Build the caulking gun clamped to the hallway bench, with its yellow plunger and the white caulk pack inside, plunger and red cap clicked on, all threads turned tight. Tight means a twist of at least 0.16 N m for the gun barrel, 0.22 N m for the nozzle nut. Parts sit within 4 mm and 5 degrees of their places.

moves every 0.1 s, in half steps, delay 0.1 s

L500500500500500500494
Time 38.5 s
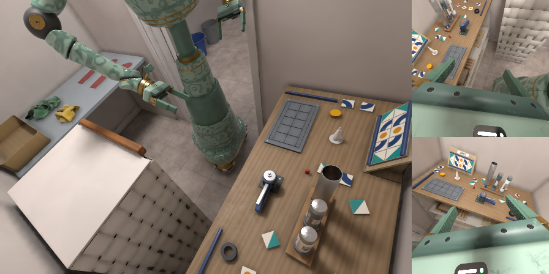C550 R451619387583543463482458411110e365536415 L502618483487565425411527538110e477570588

L496502495501496503500
L492504486500492504467
L484514479501484507500
L475530479503476511494
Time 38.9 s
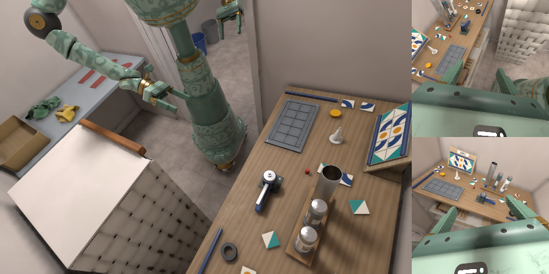C550 R451619387582543463482458411110e365536415 L501619482489564424409525534076e475571587

L473542487504470514500
L481550501503468515500
L490556513501468514500
L498558520501468514500
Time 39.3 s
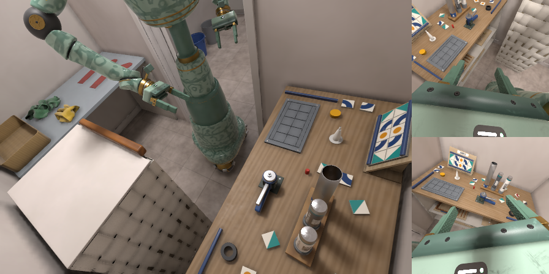C550 R451619386583543463482458411110e365536415 L496629480498565424402514514070e464572582

L500560521500468516500
L499558518500470516500
L497550517500474512500
L499534513501480507500
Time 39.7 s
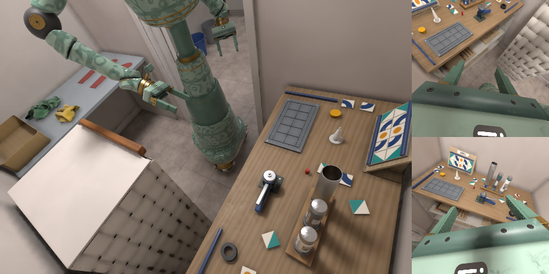C550 R451619387582543463482458411110e365536415 L496641484508566425400503492070e457572579

L500520509501488505500
hold
hold
hold
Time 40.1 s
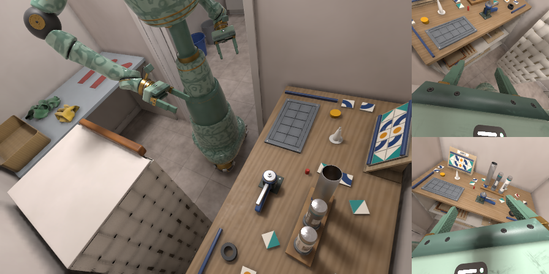C550 R451619387582543463482458411110e365536415 L495645485512566426401500484070e455571578

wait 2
B502495500
B507487499
B511479499
B515471498
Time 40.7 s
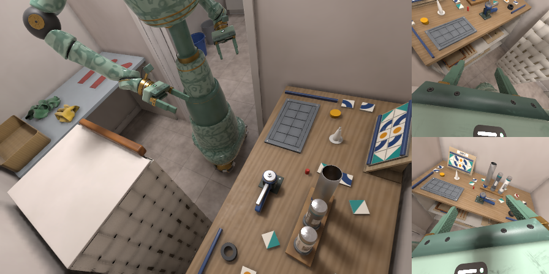C550 R451618385582543463482457411110e365536412 L495645484512566426401500485070e455571575

B519463498
B523456497
B526451497
B528446497
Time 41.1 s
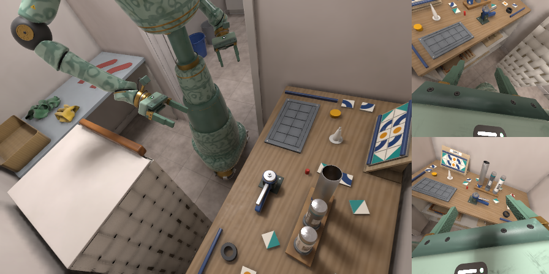C550 R450619368582543462482458411110e364536396 L495645466511566426401500485070e456571558

B530443497
B531440497
B532439497
B531440497
